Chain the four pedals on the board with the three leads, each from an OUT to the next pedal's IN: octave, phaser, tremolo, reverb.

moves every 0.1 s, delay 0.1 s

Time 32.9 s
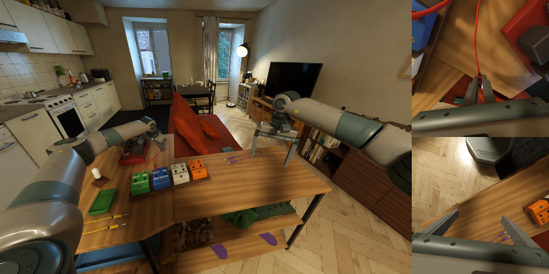C530 R571605372499600502409499542128e611551296 L428642450504591541415481550012e388573346 E525529

L535486491503523523500
L535486492503523524500
L535487492503523524500
L536486492503523524500
L536486492503523523500
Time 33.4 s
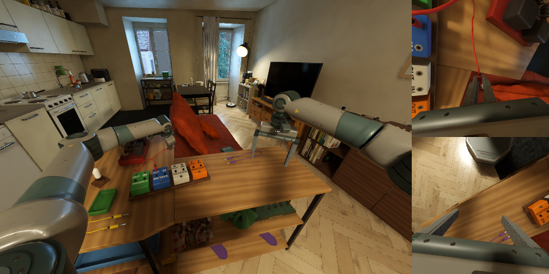C530 R571604372500600502409499542128e611551296 L441638447490588546442458569012e394571350 E525529

L536485492503523523500e527492515
L536485492503523523500
L534485491503523524500
L533485490503523524500
L529484488503523524500
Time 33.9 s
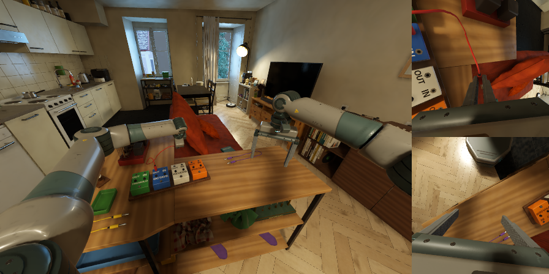C530 R571605372499600502409499542128e611551296 L456632444478580555487441580012e404568355 E525529

L526483485503523523500
L523483483503523523500
L523483482503523523500
L523483482503523523500
L523483482503523524500e511490505
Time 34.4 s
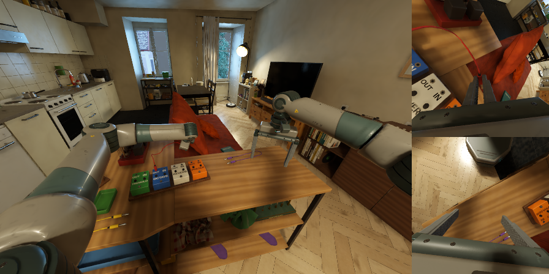C530 R571605372499600502409499542128e611551296 L465627439473570566527440575012e407565357 E525529

L522483482503522524500e511488504
L523483481503522523500e511487504
L523483481503523523500
L524483481503523523500
L524483481503523524500
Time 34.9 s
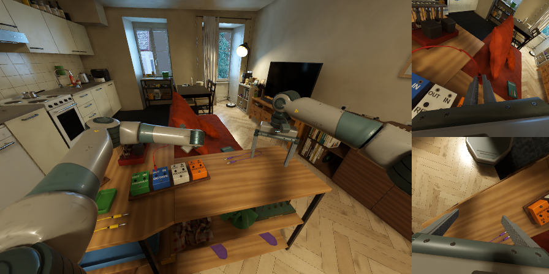C530 R571604372499600502409499542128e611551296 L474619432476558578570454555012e411559358 E525530

L524483481503523524500
L525483481503523523500
L525484481503523523500
L525484481503522523500
L523488482503521522500
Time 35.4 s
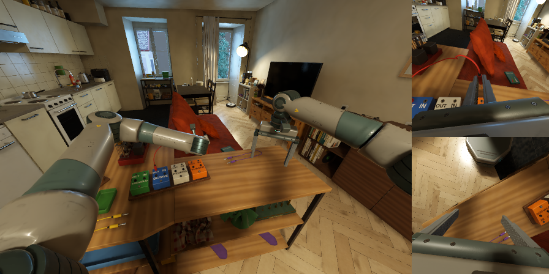C530 R570604372499600502409499542128e611551296 L483614425484548586592476530012e413555359 E525529

L519498485503518518500
L514511489502514514500e509500503
L508527494e509511504
L504538499e511518505
L501539501
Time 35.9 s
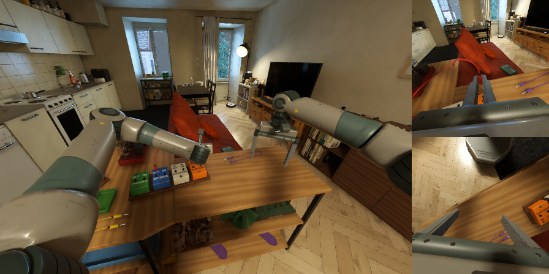C530 R570605372499600502409499542128e611551297 L490617421494542590600499507012e417555360 E525529

L500531501
L500518500
L500508499
hold
hold
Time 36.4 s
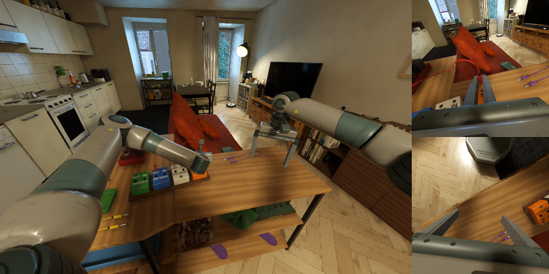C530 R570605372499600502409499542128e611551296 L490627421494542590600500507012e418560360 E525529

hold
hold
hold
hold
hold
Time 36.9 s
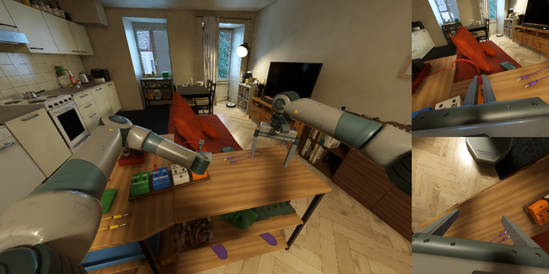C530 R570605372499600502409499542128e611551296 L490628421494543590600500507012e418560360 E525529

hold
L499501501
L498505505
L496511509
L495515511501501501500
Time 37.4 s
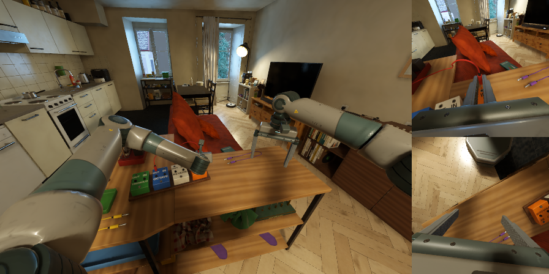C530 R570605372499600502409499542128e611551297 L490628422494543590600500507012e418561360 E525529

L496517508
L498517504
L499514501
L500512499
R501499498 L500510499
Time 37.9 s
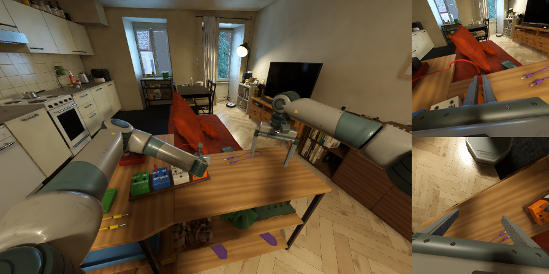C530 R570605372499600502409499542128e611551296 L488635425494542591600501506012e418564360 E525529

L501507499
L501504499
hold
hold
hold
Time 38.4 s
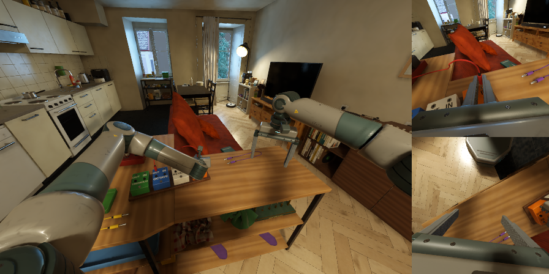C530 R571605372499600502409499542128e611551296 L488638425495542591600500506012e419567360 E525529

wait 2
L500501498
L500504498
L500509498
L500512498
L500515498
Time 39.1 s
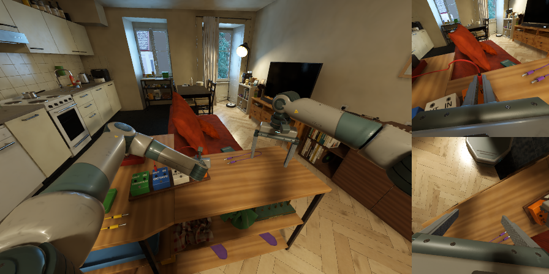C530 R571605372499600502409499542128e611551297 L488640425495541591600500506012e419567361 E525530

L499518499e509507502
L499519499e509507502
L499522499e506510501
L499524499e507510501
L499523499e504512500
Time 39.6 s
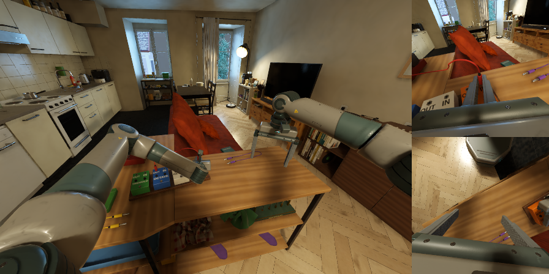C530 R571605373499600502409499542128e611552298 L489644427495539592600500506012e421570362 E525529

L499517498e503508500
Le502506500
L499517498495500500500
hold
hold
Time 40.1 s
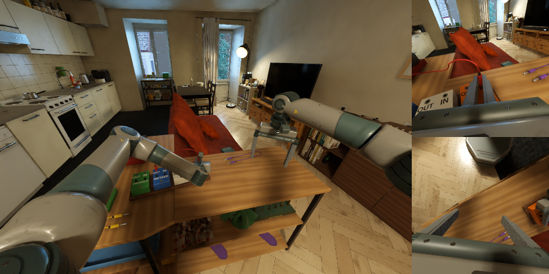C530 R571605373499600502409499542128e611552298 L489644427494537593600500506012e422572363 E525529

L499516498
L499515498
L499510498
L499505498
L499500498
L499495498
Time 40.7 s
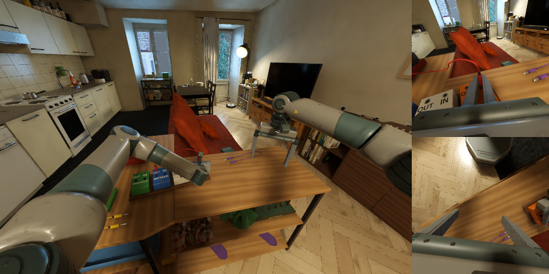C530 R571605373499600502409499542128e611552297 L489644426494539592600500506012e421571362 E525529

L500494498
hold
hold
hold
hold
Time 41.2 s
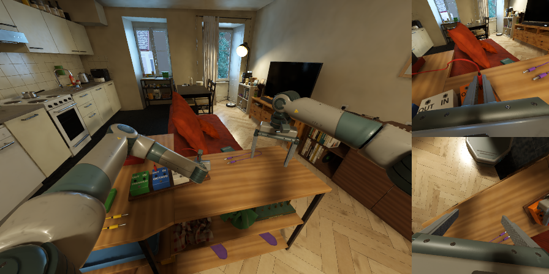C531 R570605372500600502409499542128e611551296 L488644425495542590600500506012e420569360 E525529

L500496498500500500516
L500498499
hold
L500501499
L501498496
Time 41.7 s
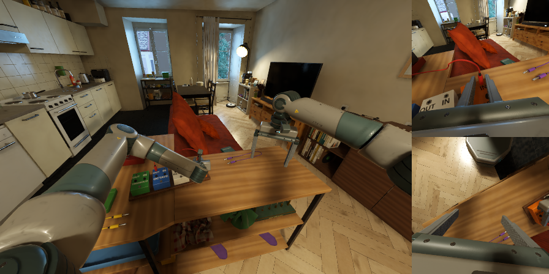C530 R571605372499600502409499542128e611551297 L488644426495542591600500506028e420569361 E525529

L501494489
L502487480
L502480472
L503469468
L504458469500500500504e498479500
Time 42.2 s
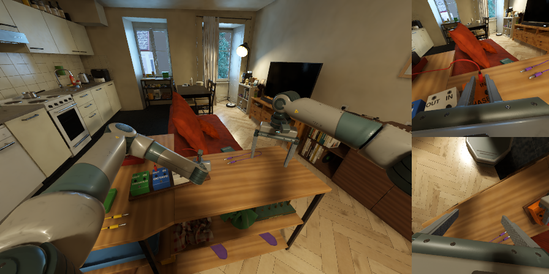C530 R571605372499600502409499542128e611551296 L489640420495542590600500506028e419568361 E525529

L505445474e497470499
L505436479501500500503e497466498
L505431483e496462497
L505433485e496464496
L504443488
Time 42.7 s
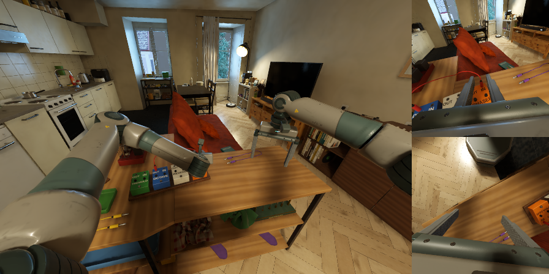C530 R571604372499600502409499542128e611551296 L490617411495542591600500505034e417557360 E525530

L503458490
L502474494
hold
hold
hold
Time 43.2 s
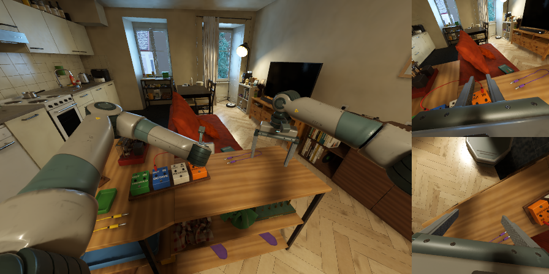C530 R571604372499600502409499542128e611551297 L491604408495542591600500506034e415548359 E525529

hold
hold
B503496503
B509490507
B516483513
B522476518
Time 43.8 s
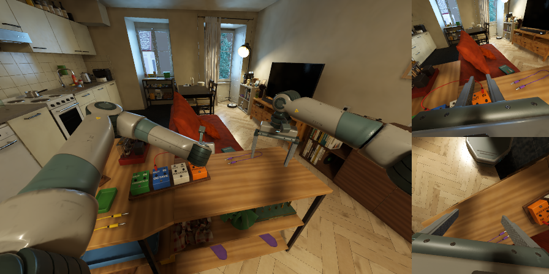C530 R571604372500600502409499542128e611551296 L492604408495542591600500506034e417548359 E525529

B527470523
B532464527
B537460530
B541456533
B544453536
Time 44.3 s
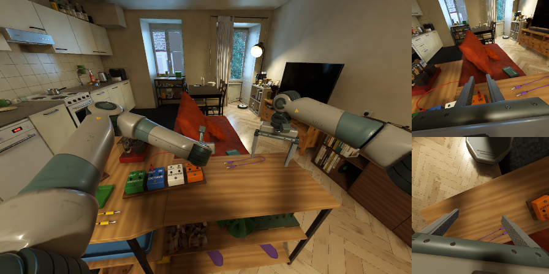C530 R571604372500600502409499542128e611551297 L492604408495542591600500506034e416548359 E525529

B546451538
B547450539
B547449539
B547450539
B546451538
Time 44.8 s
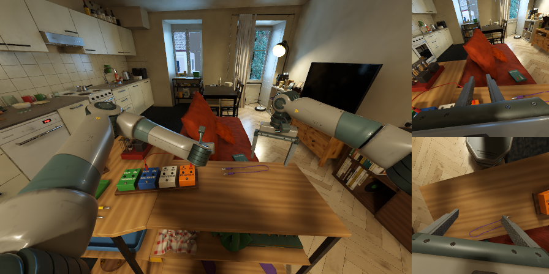C530 R570604372499600502409499542128e610551297 L491604408495542591600500506034e415548359 E525529

B543454535
B539458532
B535462529
L498498498500500500500 B530467526
B525473521
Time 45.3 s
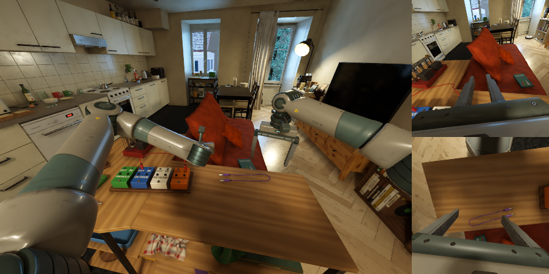C530 R570604372499600502409499542128e609551294 L491604408495542591600500506034e414548359 E525529

B519479516
B513485511
B506492506
hold
hold
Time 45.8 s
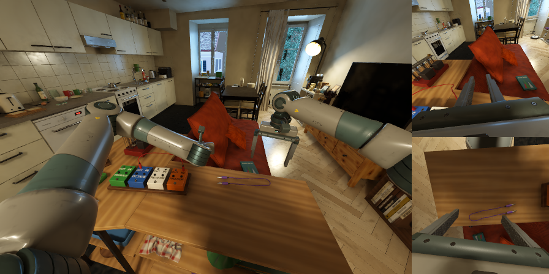C531 R570604372499600502409499542128e610551296 L491604408495542591600500506034e414547358 E525530

hold
hold
hold
hold
hold
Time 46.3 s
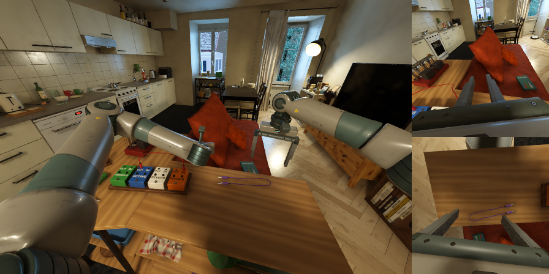C530 R571604372499600502409499542128e611551296 L491604408495542591600500506034e415548358 E525529

hold
hold
hold
R500500499500500500496 L501499499500500500510
R497502499500503501500 L500501500499497499500
R493506500499506502488 L499503501498493498531
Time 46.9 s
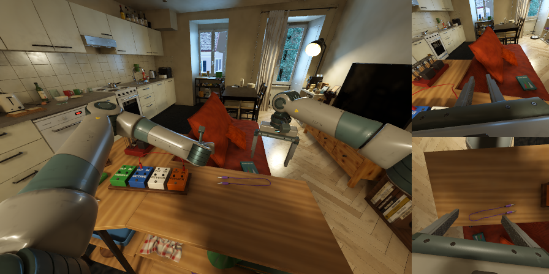C530 R571604372499600502409499542124e611551297 L491604408495542591600500506036e415548359 E525529

R486512503498512504500 L497507504496487495500
R480518506496517506488 L496511507493482493521
R475522508495521508500 L495515509492478491500
R472525509495524508487 L495516510491475490500
R471526509495525509500 L495517510490474490500
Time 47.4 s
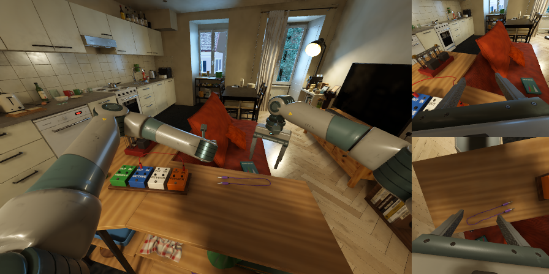C530 R565609374494600498418496557100e607555299 L490607411482548586597494523088e421550361 E525529

R470527510495525509486 L495517510490473490485
R469527511495525509500 L495518510490473489500
R469528512495525509487 L496519510490473489485
R468528512495525508500 L496519510490473489500
R468528513495525509487 L496519510490474490487e524512504
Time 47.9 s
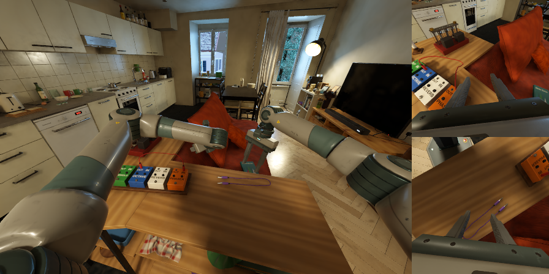C530 R552622379479598495445492583060e597565304 L488616416460565565578487561059e432556363 E525529

R468527513495525509500 L497519510490474490500e523511503
R470527513495525509491 L498519510490474489491
R470528513495524508500 L499521510490473489500
R472530512495522508500 L499526510490473489500
R474533511496520507500 L499534510491474489500
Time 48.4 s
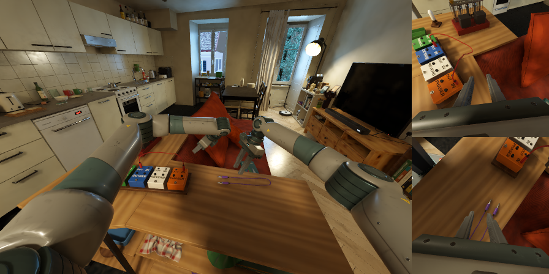C530 R541631385468595497474494596038e591571306 L486622420452578541552488585037e439559364 E525530

R478535511497517506500 L499541509491474490500
R481536510497515505500 L499545509491475490500
R483534509498512504497 L500545508491476491500
R487528506498510503500 L500538507493481492500
R490520504499507502500 L501528504495486494500
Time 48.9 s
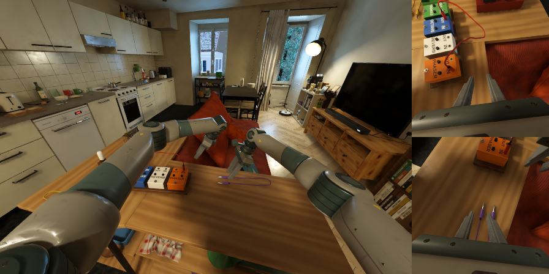C530 R531646390459591501499499600035e582582307 L486640425455589509514497599037e453571364 E525529

R495512501 L500515502498492496500
R497505499500502501500
L500501499
R500499498
hold
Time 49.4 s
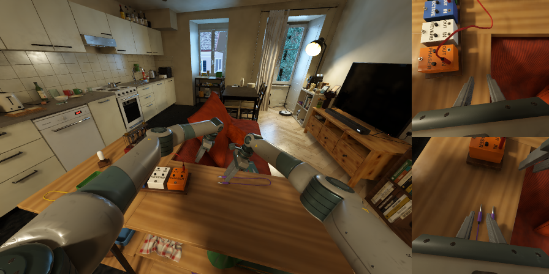C530 R529651391458591502504500600035e580584307 L486646426458591502505500600037e455573363 E525529

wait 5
L499499498
hold
hold
hold
R501507498e490501499
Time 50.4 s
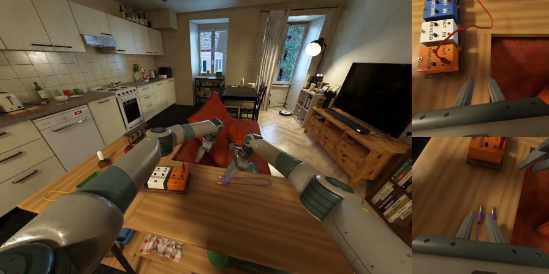C530 R529651391458591502504500600035e580584307 L486646426458591502505500600037e455574363 E525529

R501517498
R501526497
R501530497
R501525498
R500517498
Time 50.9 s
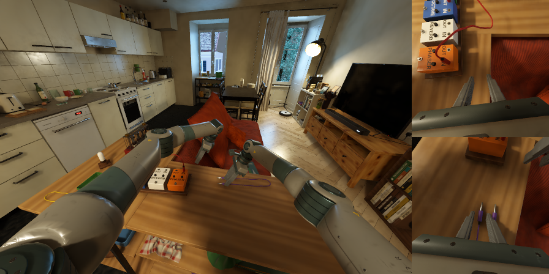C530 R529661391458591501504500600035e577588307 L486648426458591502505500600037e455575363 E525529

R500508498
hold
hold
R501500497500500500465
hold
